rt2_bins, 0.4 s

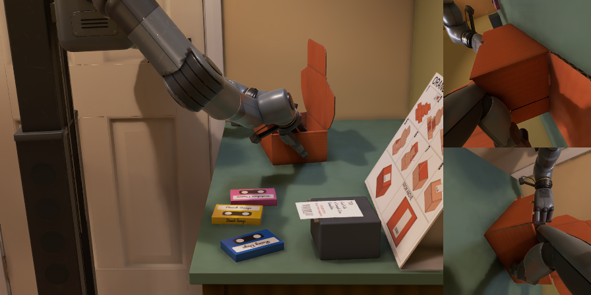R 522 45 32, 53 12 -84, -6 99 10, 4, tips 16 37 123, 24 57 124, 6 59 124, -14 61 120. L 549 253 66, 94 12 -32, -15 98 -8, 33, tips 19 -10 109, 27 -75 109, 6 -44 75, -13 -40 66. Base. Camera 243 -1475 544, 4 95 -31, 100 -6 -4

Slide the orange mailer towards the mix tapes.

0 128 128 128 128 128 128 255 128 128 128 128 128 128 128 128 128 128 127 128 122 128 157 123 138 130 183 127 123 129 128 128 128 128 128 128 128 128 128 128 128 128
